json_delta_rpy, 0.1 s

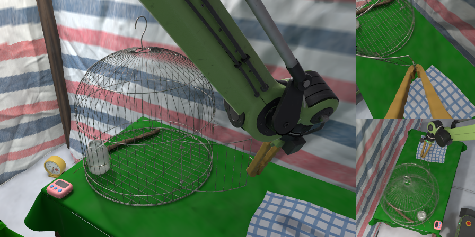R 767 -380 112, 18 37 -91, 89 -45 -1, 0. Camera 160 -580 597, 71 50 -49, 57 -82 0

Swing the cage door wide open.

{"arm": {"position": {"x": -10.7, "y": -5.0, "z": 0.0}, "rotation": {"roll": 0.0, "pitch": -0.1, "yaw": -3.9}}}
